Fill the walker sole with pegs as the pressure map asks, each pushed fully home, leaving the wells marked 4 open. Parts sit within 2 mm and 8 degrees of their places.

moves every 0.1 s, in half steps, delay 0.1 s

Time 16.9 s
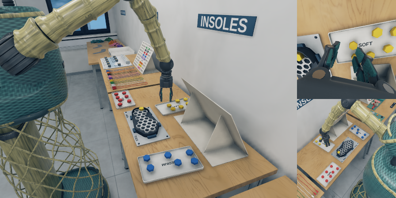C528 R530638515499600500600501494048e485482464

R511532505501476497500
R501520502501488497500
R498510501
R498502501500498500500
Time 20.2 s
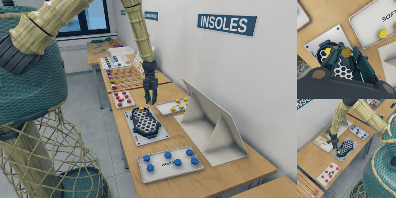C528 R501633498501600500588499452028e471463470

R455512475498536501500
R474514486501524502500
R489514495501512502500
R499508498
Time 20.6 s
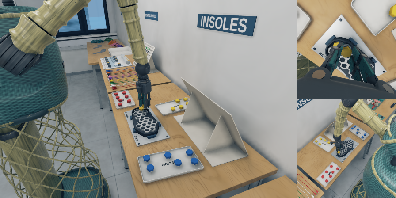C528 R493636493500600500575500434028e468462473

R500502500
hold
hold
hold
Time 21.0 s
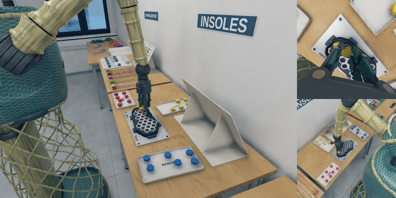C528 R493636493500600500574500433028e469463474

hold
R500508500
R498518501
R498520501
R500516500
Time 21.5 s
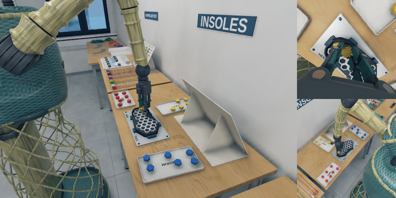C528 R493638493500600500574500433028e469465474

R500512500
R499508498
R498504501
R498502501500500500510
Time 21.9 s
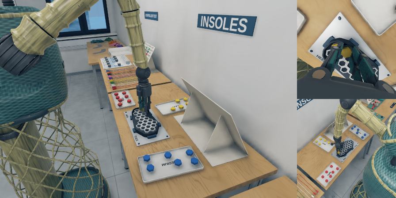C528 R493641493500600500574500433028e471467475

R500502500500500500508
hold
hold
R500500500
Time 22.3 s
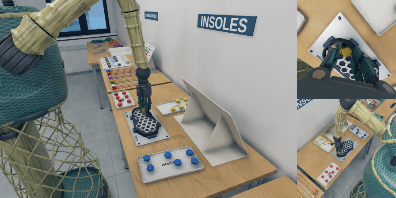C528 R493642493500600500574500433037e471467475

R498494501
R498488501499500498476
hold
R500496500
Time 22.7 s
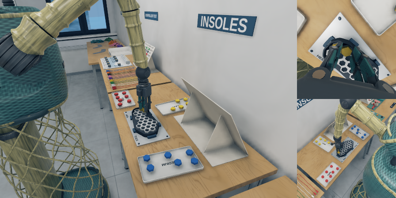C528 R493640493500600500574500433025e470466476

hold
hold
R500506500
R498512501
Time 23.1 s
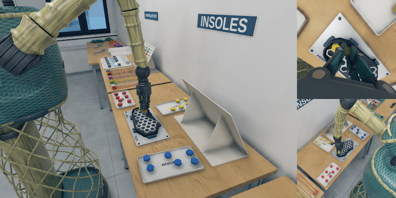C528 R493640493500600500574500433013e470466476

R498512501
R500510500
hold
hold
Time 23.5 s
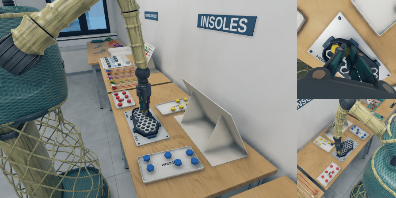C528 R493642493500600500574500433013e470467476

hold
R501496497
R500484493
R501472466
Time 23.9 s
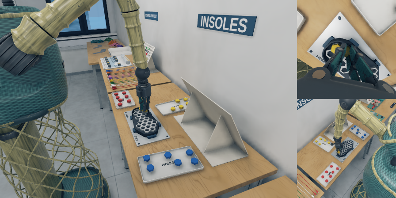C528 R493641493500600500574500433013e470467476

R500468435500502500540
R501478411500504500540
R503490400501504502540
R503496397501504502522
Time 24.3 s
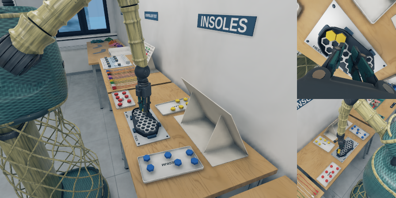C528 R493636480501600500573500432034e471461466

R502500395498504501500
R499500395497504499500
R501498396
R502500395500504500500
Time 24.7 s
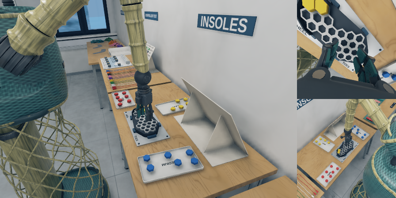C528 R494636457500600500571500430056e476459448

R502500395
R501500393498504501500
R502498395497504499500
R502500398499504498500
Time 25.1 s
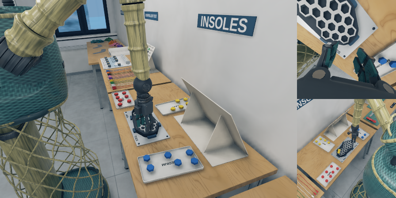C528 R494636433500600501569501428056e479459428

R502502398500504500500
R502508398498504501500
R502516405497504499500
R501526430497504499500
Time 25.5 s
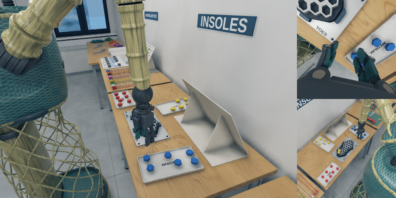C528 R495636410500600501567501426056e479460408

R501532454
R501530476
R501522494500502500500
R499510503
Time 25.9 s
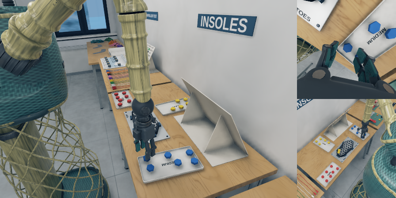C528 R495643399500600500566500425056e482466399

hold
hold
R498500501
hold
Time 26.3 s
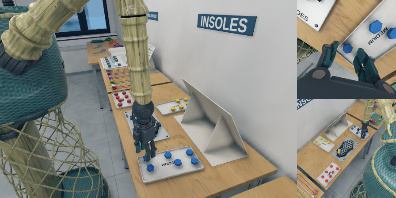C528 R495644399500600500565500424056e482467399

hold
hold
R498498501
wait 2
R504510502500498500484
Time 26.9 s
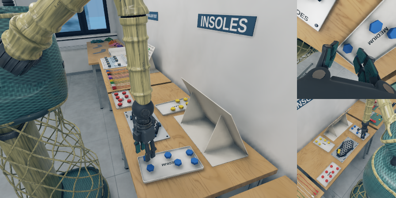C528 R495644399500600500565500424056e482467399

R509522503
R507522503
R503514501
R500508500
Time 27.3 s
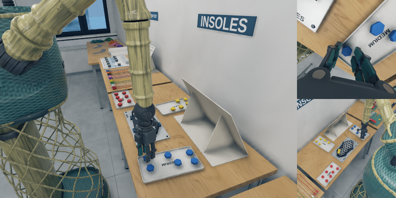C528 R496648399499600500566500425040e485471400

hold
R498500501
R498500501499500498478
hold
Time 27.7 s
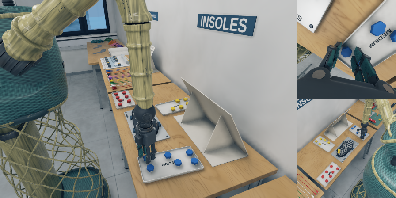C528 R496649399500600500566500425040e485472400

hold
hold
hold
hold
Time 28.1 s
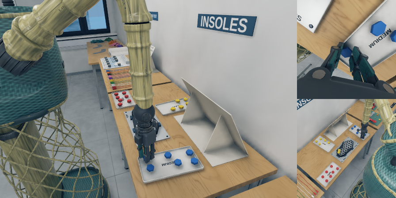C528 R496649399500600500566500425028e486472401

R500488500
R499472503
R498450511
R495436525500498500500
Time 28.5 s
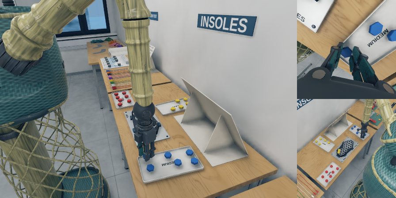C528 R496645399500600500566500425028e484469400

R491438554
R487454581501496502500
R485474597
R484488602500496500500
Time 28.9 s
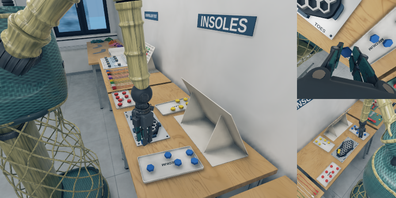C528 R494633413500600500568500426028e477458408

R483496600
R483498600500498500500
R481498602501496502500
R481500602
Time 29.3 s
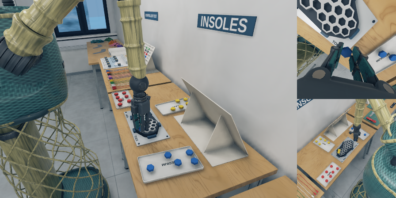C528 R490632435500600499569499428028e476456430

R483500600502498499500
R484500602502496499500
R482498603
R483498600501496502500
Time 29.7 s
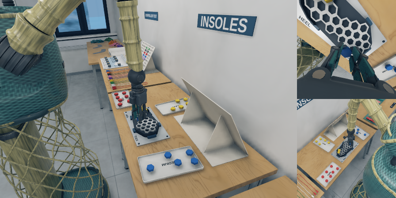C528 R486633458500600499571499429028e473456450

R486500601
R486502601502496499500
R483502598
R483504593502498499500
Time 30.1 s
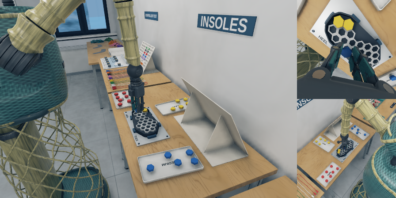C528 R483633480500600499573499431028e467457468

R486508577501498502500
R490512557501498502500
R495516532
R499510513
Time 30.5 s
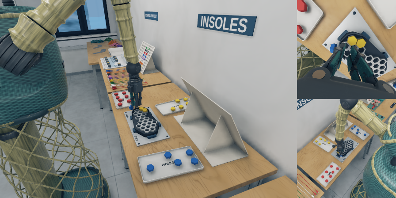C528 R480635495500600499574500432018e462459480

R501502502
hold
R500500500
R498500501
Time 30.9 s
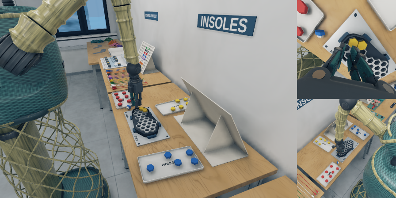C528 R480636496500600500574500432018e462460481

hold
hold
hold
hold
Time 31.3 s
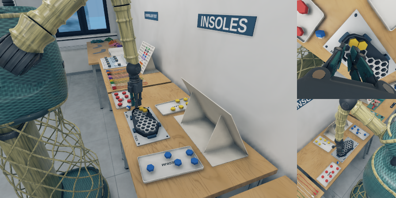C528 R480636496500600500574500432018e462460481

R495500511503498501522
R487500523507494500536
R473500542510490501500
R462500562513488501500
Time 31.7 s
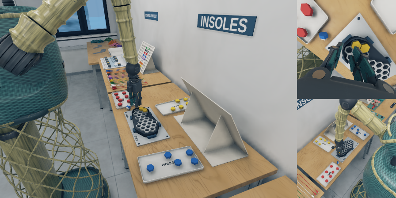C528 R478636499500600503576502435044e462460480

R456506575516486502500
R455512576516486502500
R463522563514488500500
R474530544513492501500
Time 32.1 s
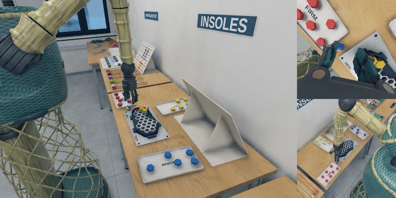C528 R468638515498599513582509443054e463462482

R486528522508496502500
R494522509
R498512501
hold
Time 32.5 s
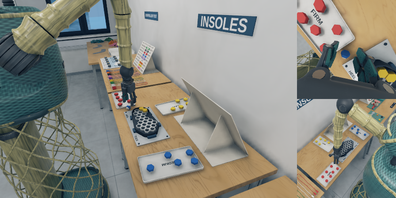C528 R465643519497598518583512446054e466469484

hold
R500498500500498500500
hold
hold
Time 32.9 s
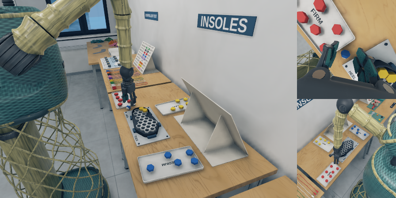C528 R465643519497598518584512447054e467469484

hold
R498510501500498500487
R496522501500496500500
R497528499
R500528500
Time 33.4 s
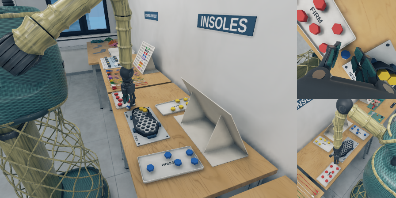C528 R465646519496598518585512448040e468471485

R500524500
R499516498
R499510498
R500506500
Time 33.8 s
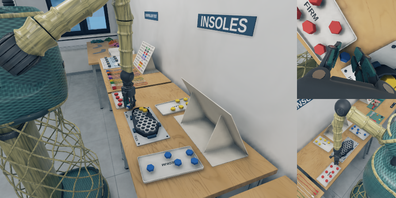C528 R465651519496598518585513448041e470476487

hold
hold
R500500500500500500477
hold
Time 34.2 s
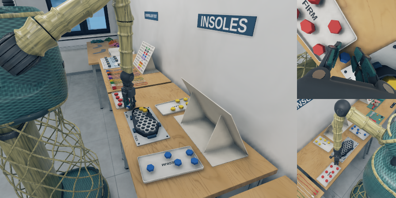C528 R465652519496598518585512448041e470477487

hold
R500500500
hold
hold
R500494500
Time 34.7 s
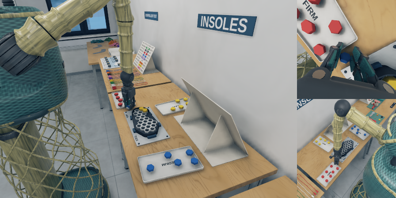C528 R465652519496598518585513448032e470477487

R500486500502500499500
R500474500506502494500
R501464502509506489500
R511456512517512482500
